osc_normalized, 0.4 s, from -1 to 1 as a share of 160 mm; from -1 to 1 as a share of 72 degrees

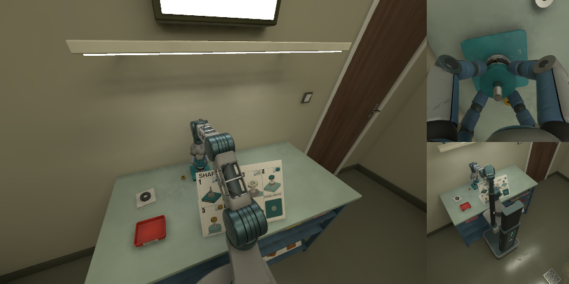R 711 -4 98, 0 0 -100, -57 82 0, 52, tips 0 -35 157, 35 0 158, 0 36 157, -36 0 158. Base. Camera 24 135 727, 79 -26 -56, -32 -95 0

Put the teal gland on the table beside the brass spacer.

[0.000, 0.000, 0.174, 0.000, 0.000, 0.000, 0.54, 0.000, 0.026, -0.008, -0.033, 0.000, -0.014, 0.000, -0.033, -0.013, 0.039, 0.000, -0.014, 0.000, 0.000, 0.000]
